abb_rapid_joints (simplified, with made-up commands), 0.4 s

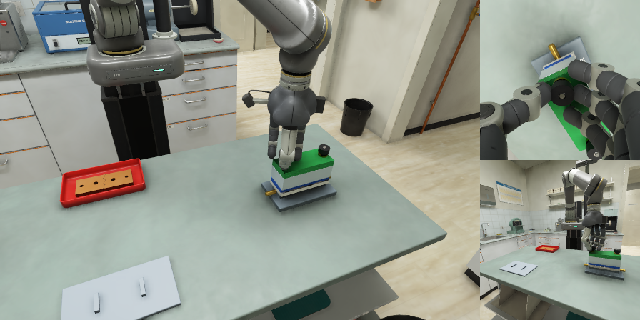R joints -14 46 22 80 -37 68 -131, 632 300 133, 0 0 -100, -88 47 0, 21, tips 0 -21 174, 30 17 176, 0 24 178, -30 16 176. Torso joints 838. Base. Camera 1121 -6 545, -74 30 -60, 36 93 2
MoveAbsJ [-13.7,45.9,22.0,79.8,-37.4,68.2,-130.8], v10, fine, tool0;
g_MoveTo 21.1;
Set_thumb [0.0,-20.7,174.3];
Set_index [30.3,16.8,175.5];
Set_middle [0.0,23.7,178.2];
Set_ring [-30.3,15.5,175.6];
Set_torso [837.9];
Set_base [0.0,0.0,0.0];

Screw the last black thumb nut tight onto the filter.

MoveAbsJ [-19.7,44.2,12.4,80.3,-28.4,66.6,-91.2], v100, fine, tool0;
g_MoveTo 5.9;
Set_thumb [0.0,-8.9,170.4];
Set_index [30.3,14.6,176.0];
Set_middle [0.0,11.5,175.2];
Set_ring [-30.3,13.5,175.8];
Set_base [-0.1,0.0,0.0];
